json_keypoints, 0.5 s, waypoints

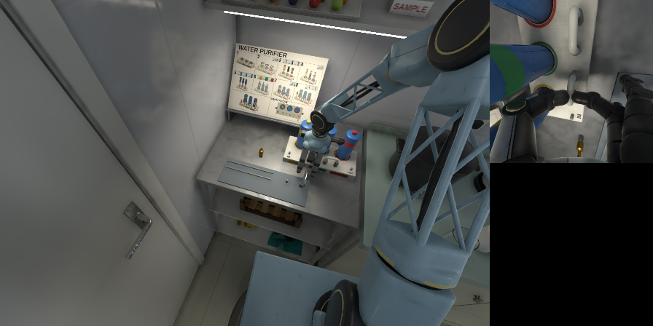R 700 94 881, 20 -2 -98, -98 8 -20, 3, tips 0 -16 158, 30 95 177, 0 10 161, -30 95 177. Base. Camera 12 222 1673, 57 15 -81, 25 -97 0
{"arm": {"points": [675.6, 96.4, 998.1, 710.7, 93.0, 882.8, 688.5, 94.9, 878.3], "thumb": [0.0, -15.6, 158.1], "index": [30.3, 94.8, 176.5], "middle": [0.0, 10.4, 161.0], "ring": [-30.3, 94.8, 176.5]}, "base": [0.0, 0.0, 0.000]}

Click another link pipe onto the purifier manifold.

{"arm": {"points": [675.0, 98.1, 1000.7, 711.2, 94.0, 885.7, 687.1, 96.0, 880.7], "thumb": [0.0, -16.6, 158.3], "index": [30.3, 94.7, 176.6], "middle": [0.0, 11.5, 161.1], "ring": [-30.3, 94.7, 176.6]}, "base": [0.5, 0.0, 0.000]}
